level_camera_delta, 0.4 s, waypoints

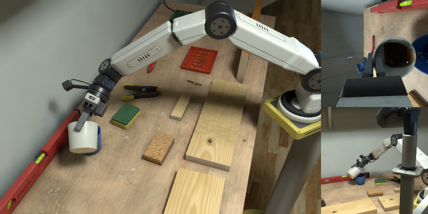R -226 641 629, -42 46 -78, -6 85 53, 6. Camera 805, 0 67 74, 100 0 0

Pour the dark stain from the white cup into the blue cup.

R498496518473500497494
